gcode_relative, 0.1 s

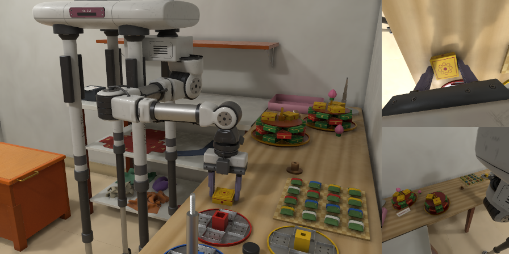R 487 -388 21, 0 -1 -100, 100 0 0, 60. Base. Camera 654 -1218 479, -29 91 -30, 95 31 1

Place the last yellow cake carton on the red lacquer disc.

G91 G1 X0.1 Y-0.1 Z-0.6 A0.0 B0.0 C0.0 S56.6
